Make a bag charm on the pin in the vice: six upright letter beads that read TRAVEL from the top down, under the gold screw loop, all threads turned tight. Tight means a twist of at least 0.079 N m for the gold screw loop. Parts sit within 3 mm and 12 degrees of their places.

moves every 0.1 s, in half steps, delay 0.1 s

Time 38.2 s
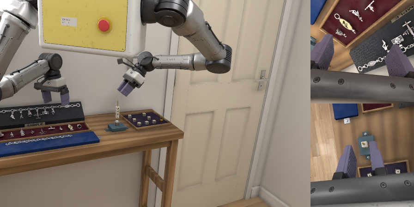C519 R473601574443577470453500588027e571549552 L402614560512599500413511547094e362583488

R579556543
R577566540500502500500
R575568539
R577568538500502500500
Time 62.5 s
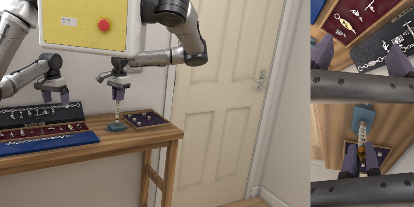C519 R468608571500600500427500569015e548549569 L402614560512599500413510547094e362583488

R499504499500610500500
R499504499500608500500
R499504499500608500500
R499504499500610500500
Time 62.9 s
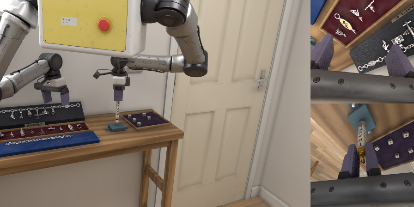C519 R468608571500600500497500600015e549559562 L402614561512599500413511547094e362583488

R499504499500610500500
R499504499500610500500
R500504500500608500500e492528471
R500504500500610500500e496510490
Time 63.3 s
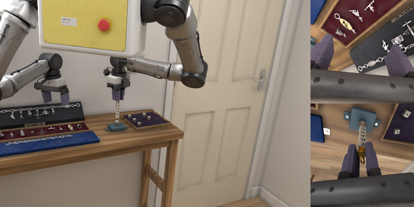C519 R468608571500600500569500572015e547568553 L402614560512599500413510547094e362583488

R500504500500610500500e500498503
R499504501500608500500e499500501
R499504501500608500500e497502497
R499504501500610500500e499502499
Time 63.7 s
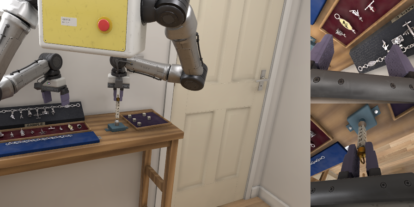C519 R468608571500600500600500502015e547569552 L402614560512599500413510547094e362583488

R499504501500610500500e500500500
R499504501500608500500e497504497
R499504501500608500500e497506494
R499504501500610500500
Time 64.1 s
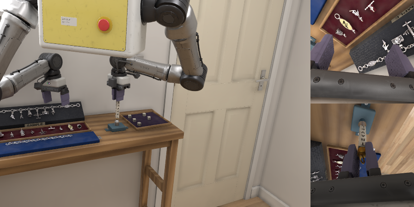C519 R467608571500600500572500430015e546570552 L402614560512599500413511547094e362583488

R500504500500610500500
R500504500500604500510e480540458
R500504500500580500508
R500504500500552500500e473538454
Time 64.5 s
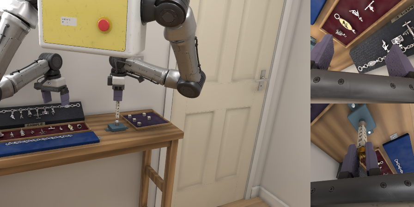C519 R467608571500600500502500400015e544576545 L402614560512599500413510547094e362583488

R500504500500526500500
R500504500500504500500
R501500501500460500500
R501498501500416500500
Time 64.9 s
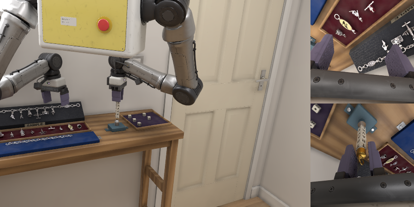C519 R467608571500600500479500402023e540581540 L402614560512599500413510547094e362583488

R500498500500396500500
R500500500500392500500
R500500500500392500500
R501500499500394500500
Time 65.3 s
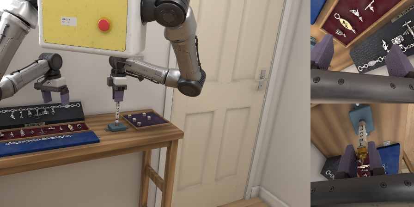C519 R467608571500600501546501411023e545573549 L402614560512599500413510547094e362583488

R501500499499394501500
R500500500497394500500
R501498501500394500500
R500498500500392500500
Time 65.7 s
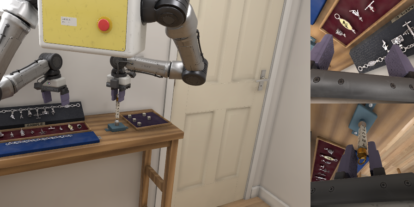C519 R468608571500600500595500470023e548564557 L402614560512599500413510547094e362583488

R501500499500392500500
R500500500500394500500
R499498501500394500500e497450538
R500498500500392500500
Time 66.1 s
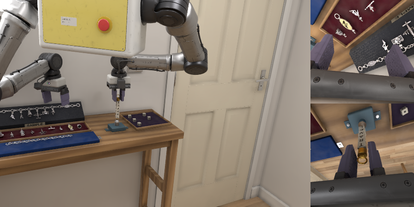C519 R468608571500600500589500546023e549554565 L402614560512599500413510547094e362583488

R501500501500392500500
R500500500500392500500
R500500500500394500500
R499498501500392500500
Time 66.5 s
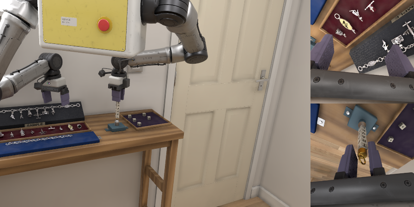C519 R468608571500600500529500596023e547544572 L402614560512599500413510547094e362583488

R500500500499392501500e484448529
R500500500500394500500
R501500501500394500500
R499498501500392500500
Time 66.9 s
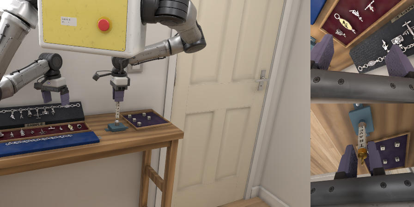C519 R468608571500600500453500588023e544534578 L402614561512599500413510547094e362583488

R499498501499392499500
R499500499499394499500
R500500500500394500500
R500500500500392500500e468452519
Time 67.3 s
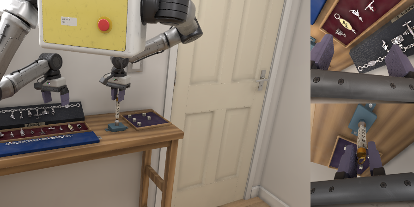C519 R467608571500600500404500528023e539524583 L402614561512599500413510547094e362583488

R500498500500392500500
R500498500500392500500
R501500499500394500500e484478507
R500500500500394500500e494490503
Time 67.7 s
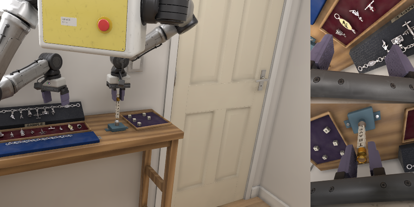C519 R468608571500600500418500443023e532514586 L402614560512599500413510547094e362583488

R500500500500392500500e497500500
R499500501500396500489
R500500500500420500500
R500498500500450500500
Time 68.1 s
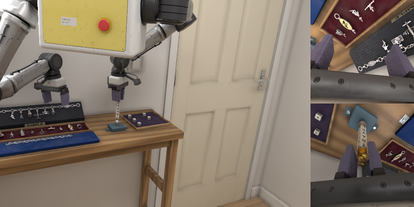C519 R468608571500600500471500404023e531512587 L402614560512599500413510547094e362583488

R500500500500476500500
hold
hold
hold
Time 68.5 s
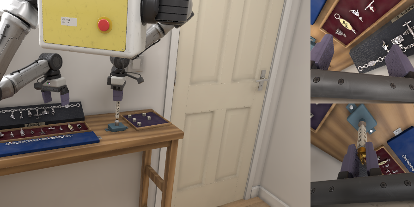C519 R467608571500600500495500400015e528509587 L402614560512599500413510547094e362583488

R500500500500500500496
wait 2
R500500500500544500500
R500500500499588499500
R500500500500606500500
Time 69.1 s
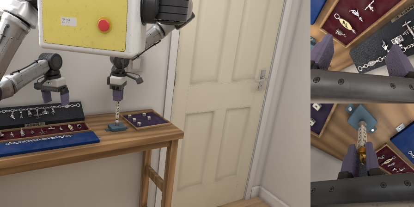C519 R468608571500600500473500404015e530511587 L402614560512599500413510547094e362583488

R500500500500606500500
R500500500500608500500
R500500500499608501500
R500500500499606501500
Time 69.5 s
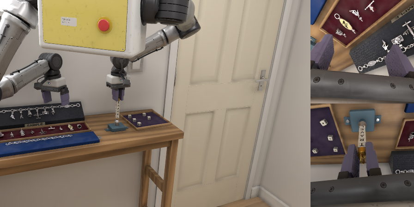C519 R468608571501600500413501451015e537521584 L402614560512599500413510547094e362583488

R499502499500606500500
R499502499500608500500
R499502499500608500500
R499502499500608500500
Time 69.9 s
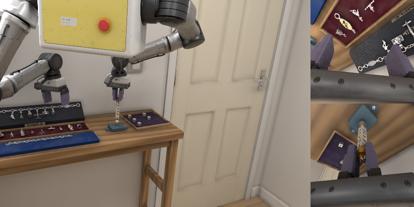C519 R468608571500600500404500527015e543531580 L402614561512599500413510547094e362583488

R499502499500608500500
R499502499501608501500
R499502499501606501500
R499502499499608501500e511542473
